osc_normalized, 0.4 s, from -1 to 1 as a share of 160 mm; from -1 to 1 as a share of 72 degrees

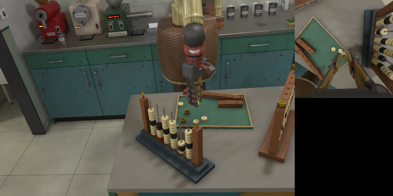R 641 -5 164, 0 0 -100, 69 -72 -1, 24. Base. Camera 1549 -79 781, -83 -12 -54, -6 99 -12

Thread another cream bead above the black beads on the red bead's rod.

[0.218, -0.410, 0.328, 0.003, 0.001, 0.007, 0.72, 0.000, 0.000, 0.000]
